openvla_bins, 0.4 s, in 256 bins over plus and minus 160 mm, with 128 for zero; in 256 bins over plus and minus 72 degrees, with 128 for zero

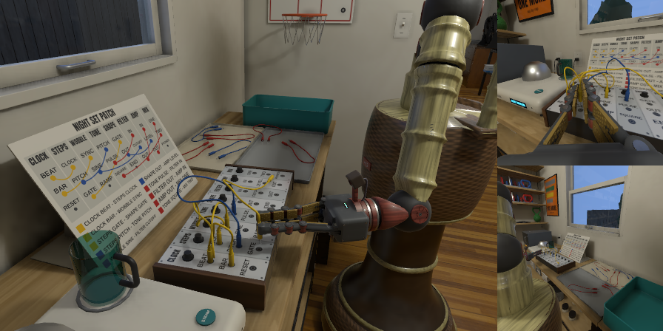R 34 111 623, -99 8 -9, -12 -44 89, 8. Base. Camera 1318, 0 -91 -42

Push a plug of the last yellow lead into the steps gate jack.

128 134 131 128 127 129 0 128 128 128
